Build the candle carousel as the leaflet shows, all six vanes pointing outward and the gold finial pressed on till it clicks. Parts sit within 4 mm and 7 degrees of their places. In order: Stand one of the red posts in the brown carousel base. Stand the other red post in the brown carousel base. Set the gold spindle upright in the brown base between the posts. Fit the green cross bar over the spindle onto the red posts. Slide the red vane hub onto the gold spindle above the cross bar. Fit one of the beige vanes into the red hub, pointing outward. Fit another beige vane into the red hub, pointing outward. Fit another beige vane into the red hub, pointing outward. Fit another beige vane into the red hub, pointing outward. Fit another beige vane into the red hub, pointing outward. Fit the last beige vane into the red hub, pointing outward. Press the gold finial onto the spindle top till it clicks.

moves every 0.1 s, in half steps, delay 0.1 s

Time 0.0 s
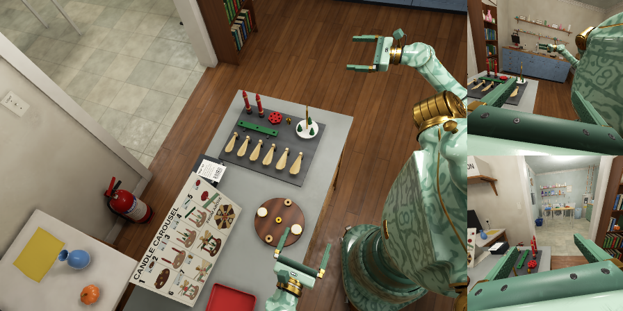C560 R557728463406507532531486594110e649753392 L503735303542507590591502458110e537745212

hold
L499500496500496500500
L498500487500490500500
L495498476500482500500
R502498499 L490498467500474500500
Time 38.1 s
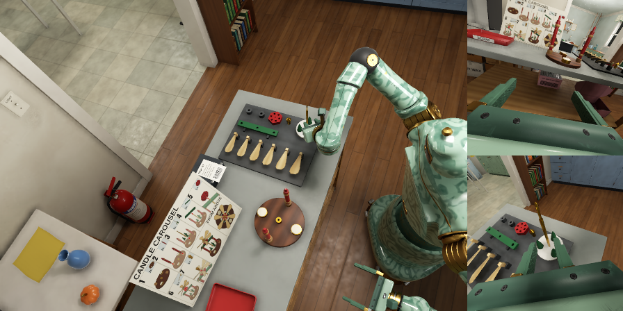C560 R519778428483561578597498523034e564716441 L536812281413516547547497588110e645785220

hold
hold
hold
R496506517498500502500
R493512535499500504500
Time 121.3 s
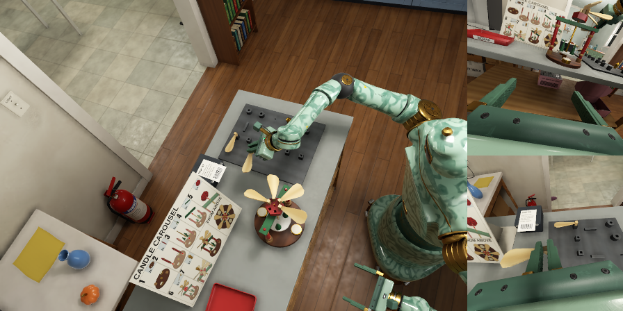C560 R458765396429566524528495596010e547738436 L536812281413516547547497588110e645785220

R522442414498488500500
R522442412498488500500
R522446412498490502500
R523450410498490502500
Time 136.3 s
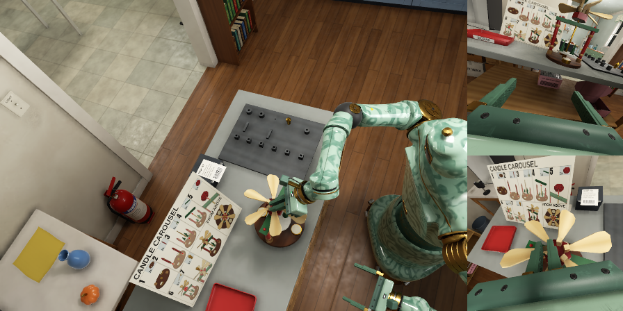C560 R476755335424565498501505600010e546733401 L536812281413516547547497588110e645785221

R500514500
R500514500
R502510502
hold
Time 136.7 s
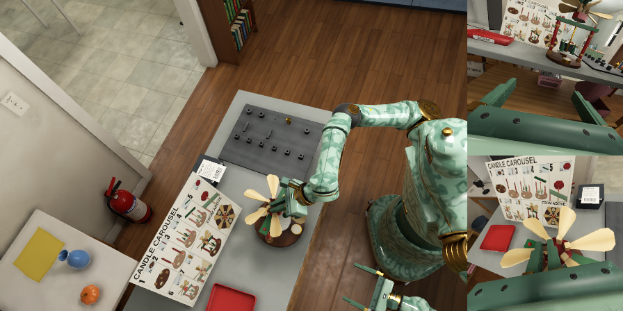C560 R476758334424565498501505600010e546735401 L536812281413516547547497588110e645785220

hold
hold
R502498498500494500500
R502496498500486500500
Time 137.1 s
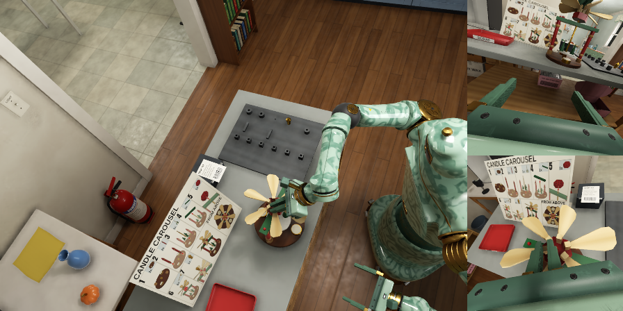C560 R476758335424565497501505600010e545735402 L536812281413516547547497588110e645785220

R504496499500480500500
R506498499498474500500
R506498497498470500500
R504498499500468500500
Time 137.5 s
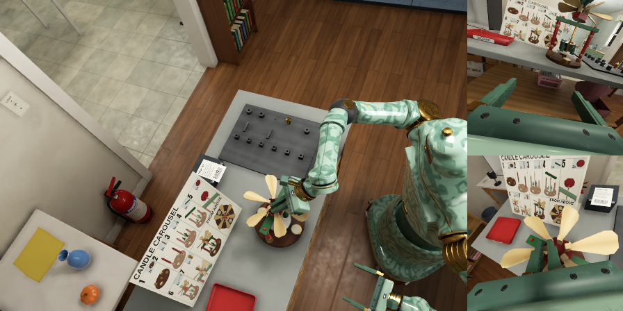C560 R477758334426565484484505599010e544737407 L536812281413516547547497588110e645785221

R504498499500468500500
R506498501500470500500
R506498501500472500500
R506500501500476500500
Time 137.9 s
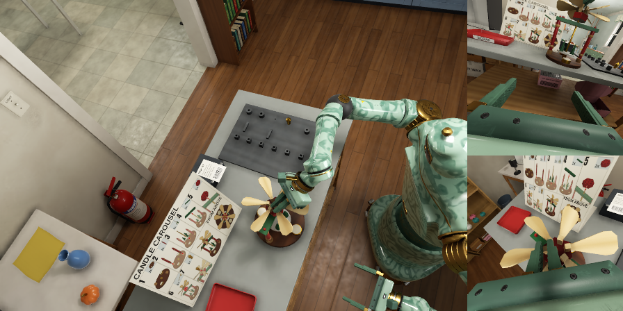C560 R478758334432565468461505592010e542741415 L536812281413516547547497588110e645785221

R504500501500482500500
R502500500498486500500
R502498500
R502498500500498500500
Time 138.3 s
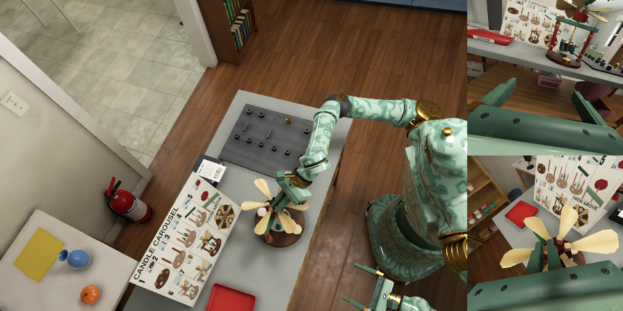C560 R479758334436565459449505586010e542744419 L536812281413516547547497588110e645785221

hold
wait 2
R502500502500500500510
R502500500500500500507
hold
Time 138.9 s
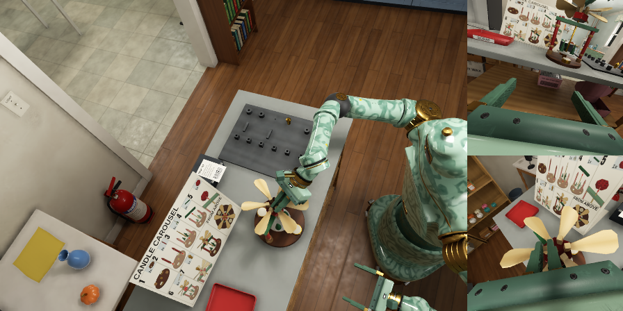C560 R479758334437565459449505586017e542744420 L536812281413516547547497588110e645785220

hold
hold
hold
R503486504
R504476512
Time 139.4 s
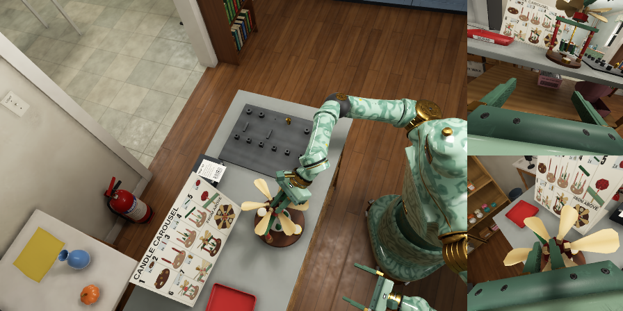C560 R479759334437565459449505586017e542744420 L536812281413516547547497588110e645785220

R509476533500500502500
R515482559500500502503
R520486582500500502500
R524488594501498504500
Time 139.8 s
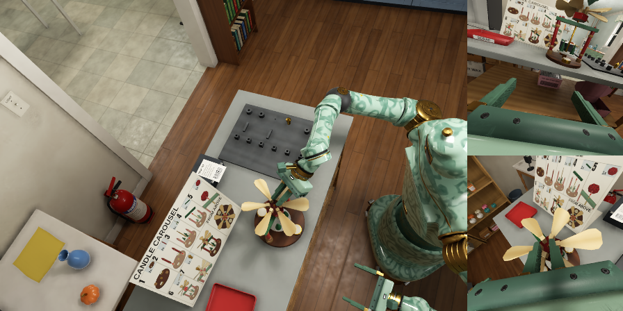C560 R480754341436565459449504586019e543742426 L536812281413516547547497588110e645785221

R525492599
R525498601500500502500
R527504601498500502500
R527510601498498502504
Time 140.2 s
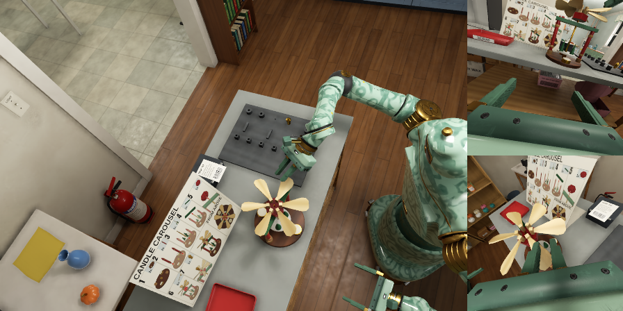C560 R486753362434563458449503586020e549744446 L536812281413516547547497588110e645785221

R527518601500498502500
R527526599500500502506
R524534596500500502500
R522542594500498502500
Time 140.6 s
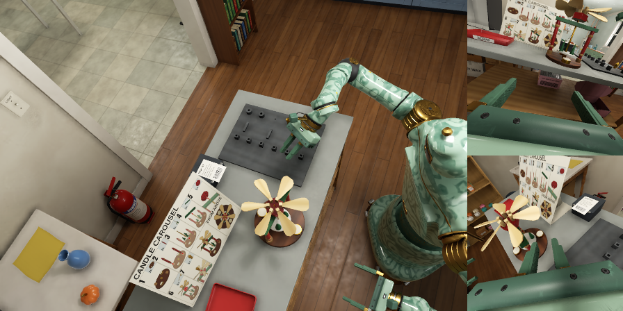C560 R492756384433561457448503585026e561751466 L536812281413516547547497588110e645785221

R519550590500498502500
R519556586500500502503
R516558585500500502500
R514558585500498502500
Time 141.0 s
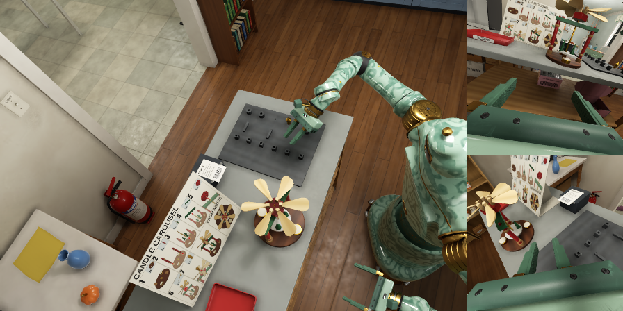C560 R496767404432559457447502585029e576761480 L536812281413516547547497588110e645785221

R512558585500498502500
R510556585501500504503
R509552588501500504500
R509550590
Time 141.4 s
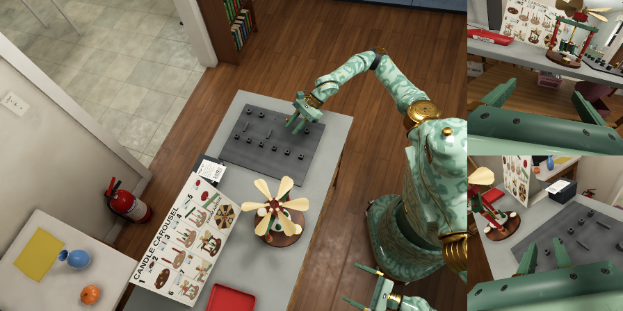C560 R499780423431558456446501584032e594767487 L536812281413516547547497588110e645785221

R509546590500498502500
R509542590
R508536580498500502500
R506528566498500502503
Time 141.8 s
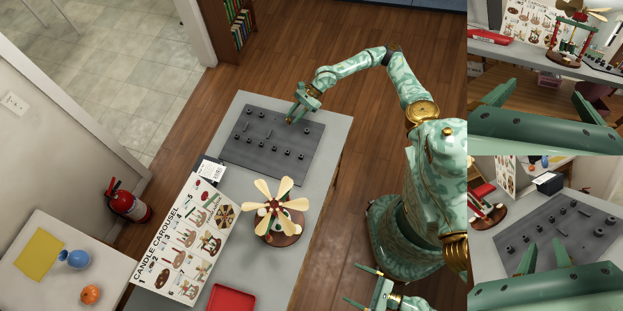C560 R501791443431556455446500584032e607767490 L536812281413516547547497588110e645785221

R503518548
R500514530
R500508514
R501502506
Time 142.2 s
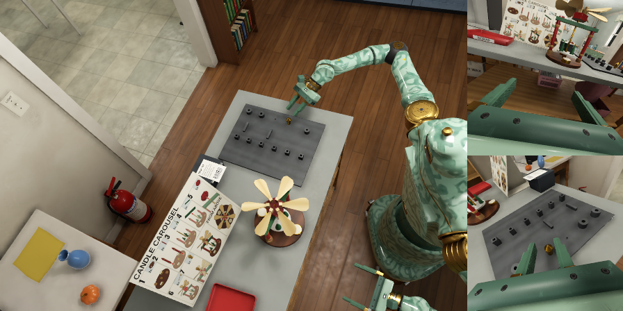C560 R502796454430555455445500584035e611766490 L536812281413516547547497588110e645785221

hold
hold
hold
R495512495500498502500
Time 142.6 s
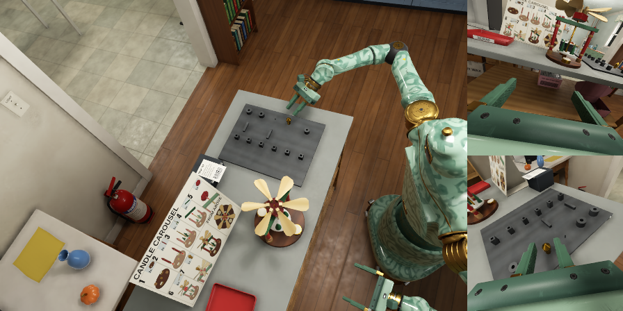C560 R502796455430556455446500584035e612766490 L536812281413516547547497588110e645785220

R491524491
R488532488
R486534488
R489528492502500500500
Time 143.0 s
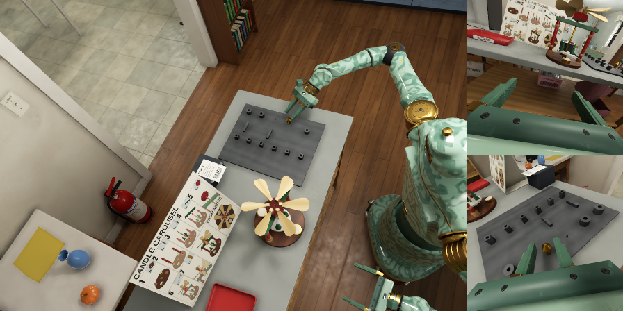C560 R499802453430555454445499583035e609767490 L536812281413516547547497588110e645785220

R491520493
hold
hold
hold
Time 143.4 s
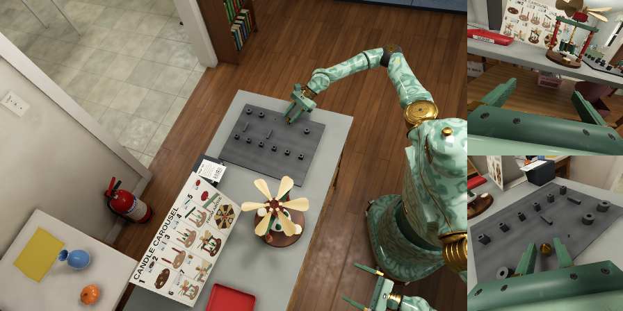C560 R498805452430556455445499583035e607769490 L536812281413516547547497588110e645785220

R500500500500500500465
R500500500
hold
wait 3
R502482500
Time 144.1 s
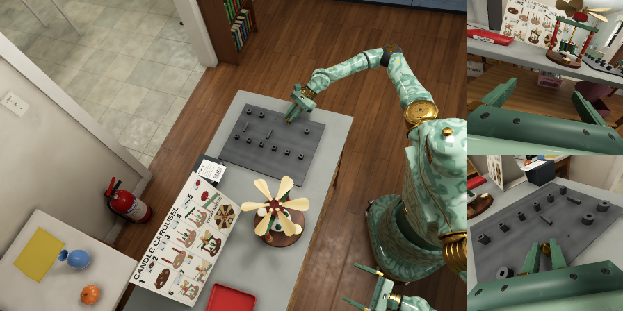C560 R498806452430556455445499583020e607769490 L536812281413516547547497588110e645785220

R502462498
R498446484500496500500
R491436465500492500500
R486434443500488500500
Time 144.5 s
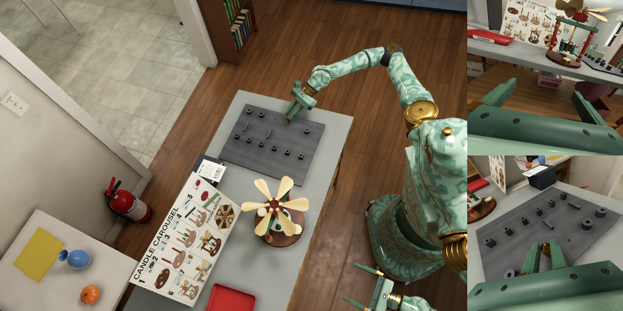C560 R497798450431555454444499583020e606768490 L536812281413516547547497588110e645785221

R481436426500486500500e448496491
R482438418498486500500e444490488
R484438417498486500500
R488438419500486500500
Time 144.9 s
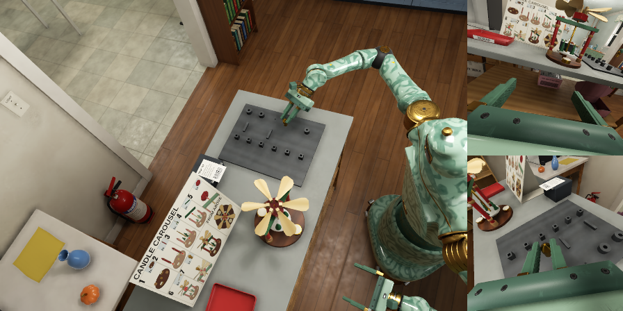C560 R493784435436555447436499577020e596767488 L536812281413516547547497588110e645785220

R490436419500486502500
R490436419498486502500
R492436416498486500500
R494438416500486500500
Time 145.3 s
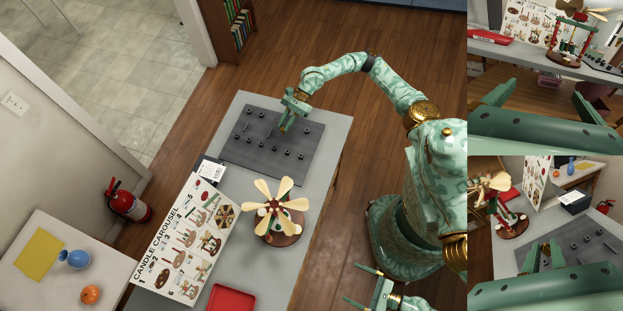C560 R490769415442555440427499568020e579763481 L536812281413516547547497588110e645785220

R494438416500486500500
R494442414498486500500
R493448410498488500500
R491454408500488502500
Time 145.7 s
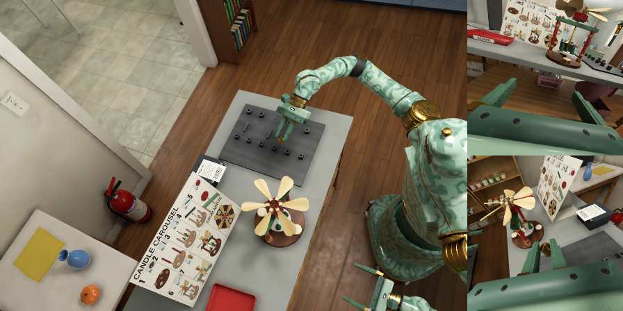C560 R489757398449555434421500561020e569758474 L536812281413516547547497588110e645785220

R488460407500486502500
R488466405498486500500e450468437
R486470403498486500500
R486476401498486502500
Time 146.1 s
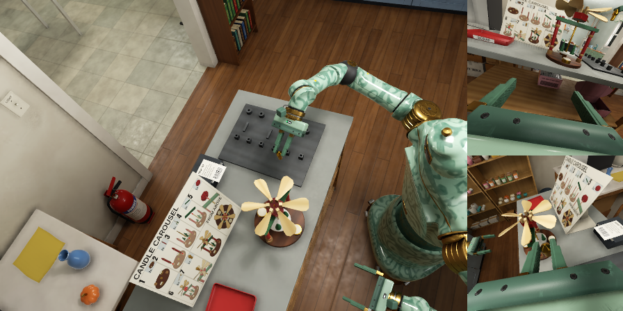C560 R486748377456555429415499553020e556751461 L536812281413516547547497588110e645785220

R483486399498488502500
R482492402498488500500
R480496406500488500500
R482500416500490500500
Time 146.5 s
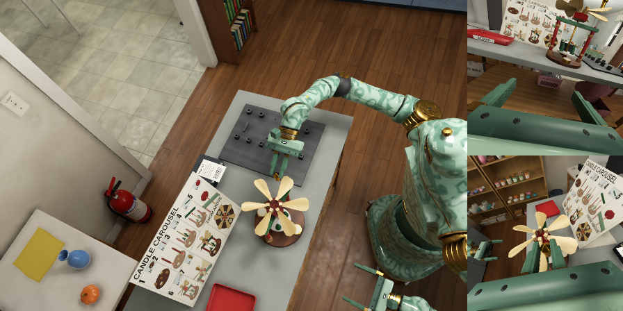C560 R481745352465555424409500542020e545746438 L536812281413516547547497588110e645785220

R486504431498492502500
R489506453498494502500
R492506473498496500500
R496504486
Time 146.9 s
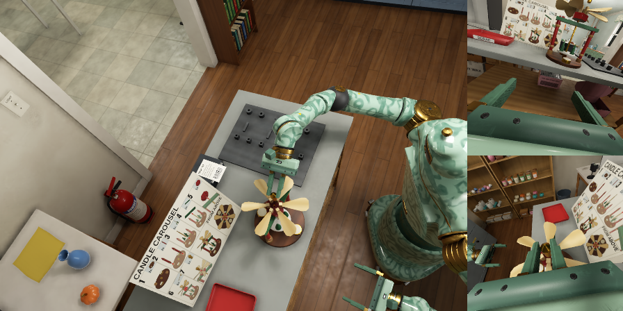C560 R479745339469555422407499537020e542746428 L536812281413516547547497588110e645785220

hold
R502500500
hold
R500498500
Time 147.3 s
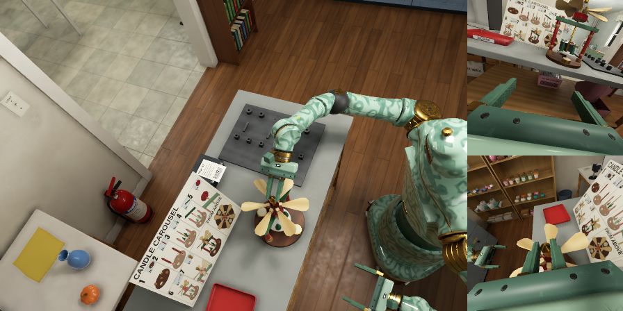C560 R478746337469554422407499536020e542747426 L536812281413516547547497588110e645785220

R500498500
hold
hold
R502508500502500500500
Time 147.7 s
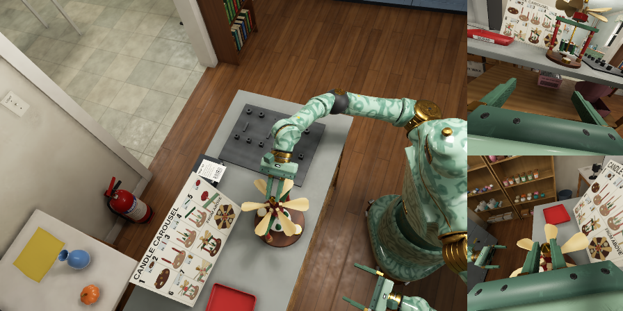C560 R478746337469554422407499536020e542747426 L536812281413516547547497588110e645785220

R502516498
R500516498
R500512500
R500508500
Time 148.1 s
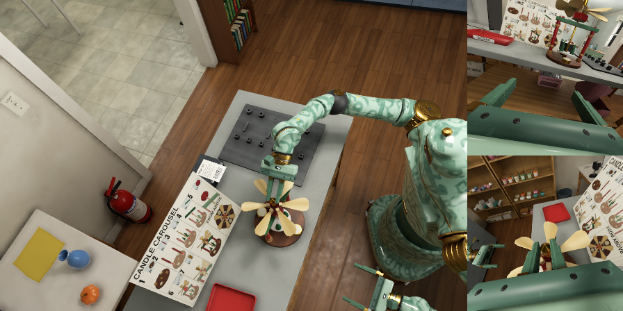C560 R478749337469555422407499536020e541748427 L536812281413516547547497588110e645785220

hold
R502500500
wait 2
R502502502
R502504502
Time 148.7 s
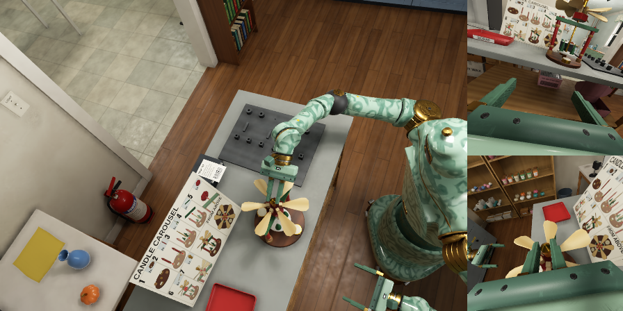C560 R478750337469555422407499536020e541749427 L536812281413516547547497588110e645785220

R502506500
R502506500
R500506500
R500506502
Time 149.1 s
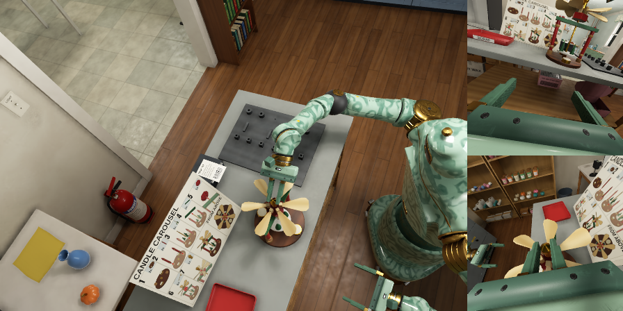C560 R478752337469555422407499536020e541750428 L536812281413516547547497588110e645785220

R502506502
R502504500
R502502500
hold
